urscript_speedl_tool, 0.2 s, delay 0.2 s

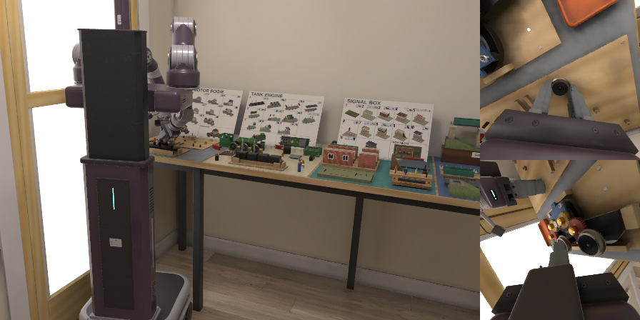R -363 436 1998, -57 60 56, 43 80 -42, 0. L -378 490 2189, 0 100 0, -49 0 87, 33. Base. Camera 507, 1 26 97, 100 -3 0

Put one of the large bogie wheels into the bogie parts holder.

speedl(in_tool([0.002, 0.000, 0.001, 0.00, 0.00, 0.00]), a=5) # right
rq_move(254) # right
speedl(in_tool([0.000, 0.000, 0.000, 0.00, 0.00, 0.00]), a=5) # left
rq_move(127) # left
set_base([0.000, 0.000, 0.00])
